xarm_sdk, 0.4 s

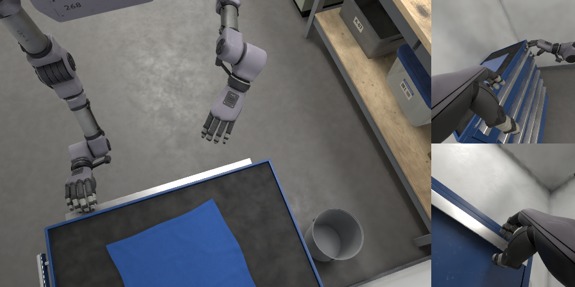R 385 -217 97, 97 1 -23, 23 0 97, 45, tips 15 18 125, 23 77 126, 5 77 126, -13 76 121, -34 77 109. L 281 203 206, 8 -23 -97, -70 68 -21, 88, tips 15 5 125, 25 -98 126, 5 -98 125, -15 -99 122, -38 -96 106. Base. Camera 755 48 1188, -38 13 -91, 30 95 1
right.set_servo_cartesian([385.3, -216.6, 96.8, 103.0, 0.0, 90.6])
right.set_gripper_position(396)
right.move_thumb(14.7, 17.5, 124.6)
right.move_index(23.2, 77.3, 125.6)
right.move_middle(5.0, 77.1, 125.5)
right.move_ring(-13.4, 76.3, 121.3)
right.move_little(-34.4, 77.1, 109.3)
left.set_servo_cartesian([280.7, 202.9, 206.0, -167.5, -6.1, -135.1])
left.set_gripper_position(777)
left.move_thumb(15.2, 4.6, 124.6)
left.move_index(25.2, -98.1, 125.7)
left.move_middle(5.0, -98.1, 125.4)
left.move_ring(-15.4, -98.7, 121.6)
left.move_little(-38.5, -96.2, 105.9)
base.move(0.0, 0.0, 0.0)

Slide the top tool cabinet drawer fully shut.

right.set_servo_cartesian([312.4, -216.5, 101.0, 103.0, 0.0, 90.5])
right.set_gripper_position(476)
right.move_thumb(14.7, 12.3, 124.1)
right.move_index(24.0, 80.9, 125.8)
right.move_middle(5.0, 80.8, 125.8)
right.move_ring(-14.2, 81.7, 121.3)
right.move_little(-35.4, 82.1, 109.3)
left.set_servo_cartesian([280.3, 202.9, 206.0, -167.5, -6.1, -135.1])
left.move_thumb(15.3, 4.3, 124.8)
left.move_index(25.3, -98.0, 125.7)
left.move_middle(5.0, -98.8, 125.3)
left.move_ring(-15.5, -98.8, 121.6)
left.move_little(-38.0, -96.4, 105.9)
base.move(-0.1, 0.0, 0.0)
